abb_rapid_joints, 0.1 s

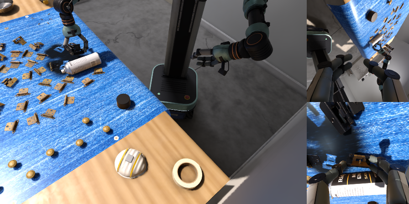R joints -3 46 56 -113 59 20, 373 -586 824, 19 13 -97, -60 80 -1, 52, tips 0 -35 145, 12 33 146, -12 35 147. L joints 50 -5 36 44 -104 107, 568 24 1036, -34 -69 -64, 29 -72 63, 26, tips 0 22 146, 12 -21 147, -12 -21 147. Torso joints 878. Camera 1220 -107 1598, -59 -3 -81, -12 99 5
T_ROB_R: MoveAbsJ [-3.0,46.5,56.0,-112.9,58.7,20.1], vmax, fine, tool0;
T_ROB_R: g_MoveTo 52.3;
T_ROB_R: Set_thumb [0.0,-35.3,145.2];
T_ROB_R: Set_index [11.5,33.5,146.4];
T_ROB_R: Set_middle [-11.5,34.6,146.5];
T_ROB_L: MoveAbsJ [49.5,-4.9,35.8,44.0,-103.7,106.9], vmax, fine, tool0;
T_ROB_L: g_MoveTo 26.1;
T_ROB_L: Set_thumb [0.0,22.1,145.6];
T_ROB_L: Set_index [11.5,-21.0,146.9];
T_ROB_L: Set_middle [-11.5,-21.2,146.8];
Set_torso [877.7];

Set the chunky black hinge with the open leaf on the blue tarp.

T_ROB_R: MoveAbsJ [-1.3,45.0,53.3,-114.2,58.0,18.4], vmax, fine, tool0;
T_ROB_R: g_MoveTo 37.7;
T_ROB_R: Set_thumb [0.0,-29.9,144.4];
T_ROB_R: Set_index [11.5,30.5,145.5];
T_ROB_R: Set_middle [-11.5,31.1,145.6];
T_ROB_L: g_MoveTo 25.9;
T_ROB_L: Set_thumb [0.0,21.7,145.6];
T_ROB_L: Set_index [11.5,-21.2,146.8];
T_ROB_L: Set_middle [-11.5,-21.3,146.7];
